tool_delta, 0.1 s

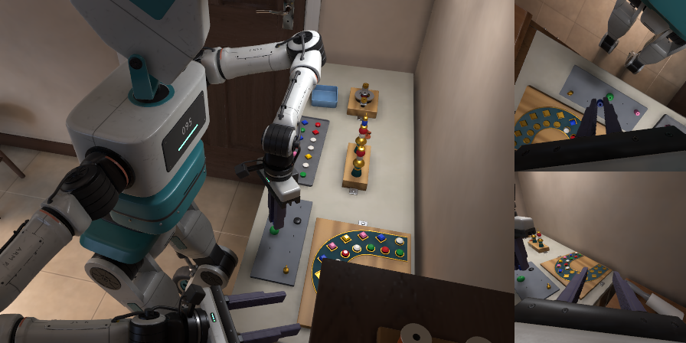R 52 809 448, 89 31 32, 34 0 -94, 60. L 46 895 746, 0 100 -1, -43 1 90, 15. Base. Camera 990, 0 70 72, 100 0 0

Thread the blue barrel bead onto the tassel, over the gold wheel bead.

R500500500 L455514482499500494497 B500500500
